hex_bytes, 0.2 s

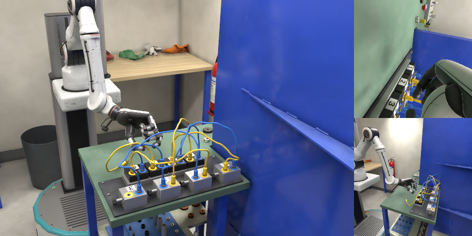R -96 692 1239, 38 47 -80, 90 0 43, 13, tips 25 43 155, 25 91 157, 8 62 105, -14 57 94, -31 56 84. Base. Camera 787, 1 41 91, 100 -2 0

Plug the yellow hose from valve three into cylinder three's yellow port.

87E7C76C57D8878887E8D800800800800800800800800800800800800800800800800800800
